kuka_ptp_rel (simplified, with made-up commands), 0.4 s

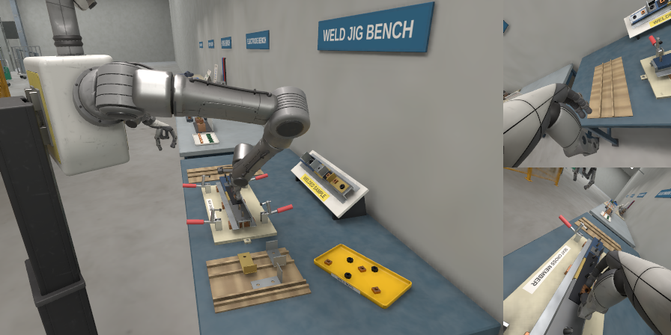R joints 72 43 -116 107 10 -21 73, 528 -32 87, 1 0 -100, 44 90 1, 5, tips 17 36 122, 19 66 123, 7 49 68, -11 46 60. L joints -9 82 -20 122 35 -45 57, 493 501 186, 0 0 -100, -100 -8 0, 50, tips 13 -18 134, 26 -83 136, 7 -84 136, -11 -44 71. Torso joints 915. Base. Camera -136 -964 649, 58 73 -36, 77 -63 -3

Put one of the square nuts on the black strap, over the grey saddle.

R: PTP_REL {A1 -0.56, A2 -0.69, A3 -0.61, A4 -1.46, A5 -1.92, A6 0.69, A7 2.05}
R: GRIP(0.0)
L: PTP_REL {A1 0.02, A2 0.06, A3 0.03, A4 0.04, A5 0.07, A6 -0.03, A7 0.01}
L: GRIP(49.5)
